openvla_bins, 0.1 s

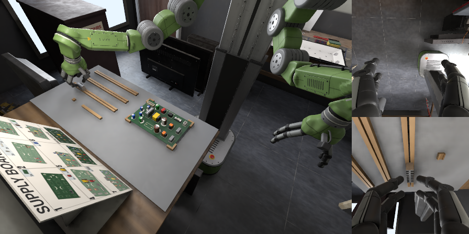R -481 -181 788, -39 39 83, -57 61 -56, 26, tips 19 -21 147, 18 21 147, -18 21 147, -18 -21 146. L 411 105 546, -5 65 76, -82 -46 34, 126, tips 18 74 147, 18 -74 147, -18 -74 147, -18 74 147. Base. Camera 579, 5 -65 -76

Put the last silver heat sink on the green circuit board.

128 130 130 128 128 128 40 128 130 128 128 126 128 128 126 128 128 130 128 128 128 128 128 128 128 255 128 128 128 128 128 128 128 128 128 128 128 128 128 128 128
